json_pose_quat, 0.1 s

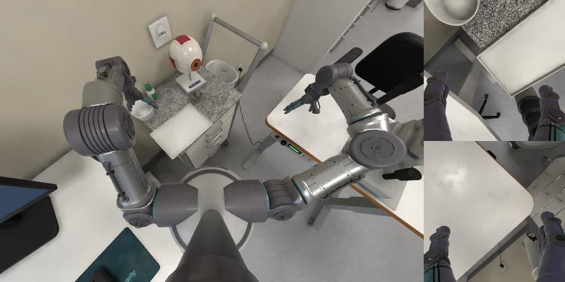R 338 -358 181, 0 0 -100, 0 100 0, 83, tips 0 -50 96, 8 49 97, -8 49 97. L 363 248 200, 0 0 -100, 0 -100 0, 83, tips 0 50 96, 8 -49 97, -8 -49 97. Camera 36 -2 659, 36 -2 -93, -4 -100 0
{"right": {"position": [0.338, -0.358, 0.181], "rotation": [0.000, 0.000, -1.000, 0.000], "gripper": 0.083, "thumb": [0.000, -0.050, 0.096], "index": [0.008, 0.049, 0.097], "middle": [-0.008, 0.049, 0.097]}, "left": {"position": [0.363, 0.248, 0.200], "rotation": [0.000, -1.000, 0.000, 0.000], "gripper": 0.083, "thumb": [0.000, 0.050, 0.096], "index": [0.008, -0.049, 0.097], "middle": [-0.008, -0.049, 0.097]}}

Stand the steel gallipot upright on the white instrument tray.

{"right": {"position": [0.339, -0.359, 0.163]}, "left": {"position": [0.363, 0.248, 0.182]}}
